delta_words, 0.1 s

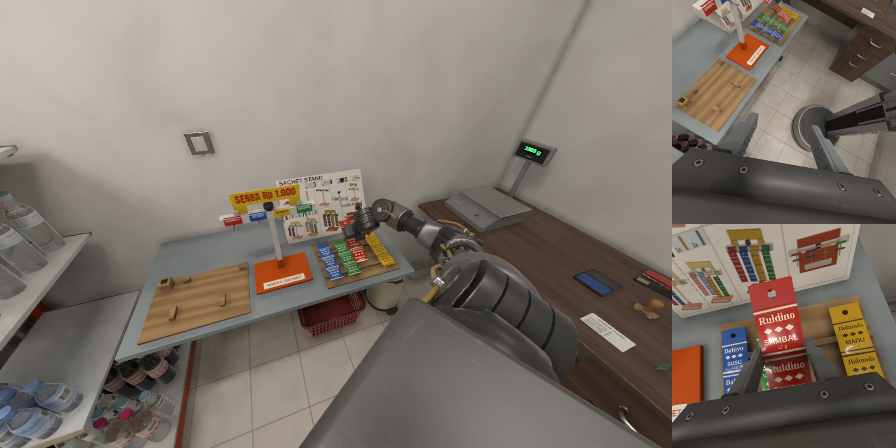R 66 634 733, -20 82 54, 94 1 34, 56. L -454 285 127, 49 78 38, 61 0 -79, 70. Base. Head -49 38. Camera 735, 0 61 79, 100 0 0

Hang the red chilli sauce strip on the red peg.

R left 42 up 25 near 15 tipaway 9 ccw 2 tipleft 5 close 3 L right 0 B500500500 E501500
